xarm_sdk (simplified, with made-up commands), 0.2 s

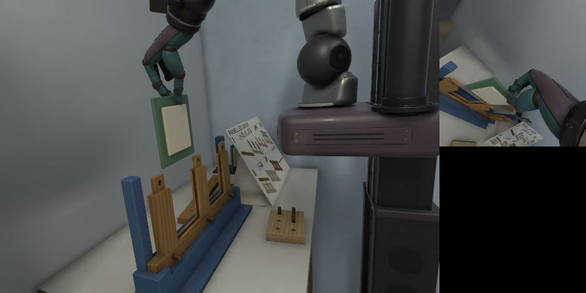R 341 211 384, 4 -38 -92, 100 -1 4, 0, tips 15 39 124, 23 54 126, 6 54 124, -10 43 56, -22 42 51. Base. Camera 65 633 377, 39 -90 -21, -92 -38 -9
arm.set_servo_cartesian([341.2, 210.6, 384.2, 177.2, 22.4, 88.1])
arm.set_gripper_position(0)
arm.move_thumb(14.9, 39.2, 124.0)
arm.move_index(23.5, 53.6, 125.9)
arm.move_middle(6.0, 53.7, 124.5)
arm.move_ring(-10.3, 43.0, 56.1)
arm.move_little(-21.9, 41.7, 51.0)
base.move(0.0, 0.0, 0.0)

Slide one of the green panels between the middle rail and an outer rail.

arm.set_servo_cartesian([341.7, 209.3, 380.0, 177.5, 21.5, 88.8])
arm.move_thumb(19.1, 78.2, 102.0)
arm.move_index(18.4, 31.4, 114.9)
arm.move_middle(4.2, 36.0, 113.9)
arm.move_ring(-10.6, 42.5, 55.8)
arm.move_little(-21.4, 41.7, 50.9)
